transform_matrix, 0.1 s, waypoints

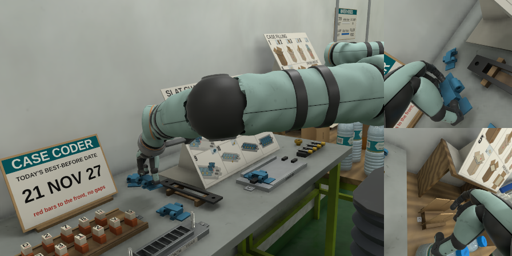R 464 -404 151, 0 0 -100, 71 -70 0, 33, tips 13 8 92, 13 71 93, 5 37 62. L 602 329 50, 1 0 -100, -98 21 -1, 23, tips 13 -15 91, 14 -64 91, 5 -37 55. Base. Camera -29 846 395, 65 -71 -25, -74 -67 -5
right matrix: 0.704 0.710 0.003 0.464 0.710 -0.704 0.002 -0.404 0.003 0.001 -1.000 0.151; gripper: 0.033; thumb: 0.013 0.008 0.092; index: 0.013 0.071 0.093; middle: 0.005 0.037 0.062
left matrix: -0.211 -0.977 0.009 0.602 -0.978 0.211 0.002 0.329 -0.003 -0.008 -1.000 0.050; gripper: 0.023; thumb: 0.013 -0.015 0.091; index: 0.014 -0.064 0.091; middle: 0.005 -0.037 0.055
base: 0.000 0.000 0.000

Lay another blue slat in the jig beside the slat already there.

right matrix: 0.693 0.721 0.005 0.463 0.721 -0.693 0.001 -0.404 0.004 0.003 -1.000 0.152; gripper: 0.034; thumb: 0.013 0.007 0.093
left matrix: -0.214 -0.977 -0.004 0.529 -0.977 0.214 -0.001 0.305 0.002 0.004 -1.000 0.100; gripper: 0.008; thumb: 0.014 -0.024 0.089; index: 0.014 -0.055 0.089; middle: 0.005 -0.037 0.053
base: 0.000 -0.001 0.000
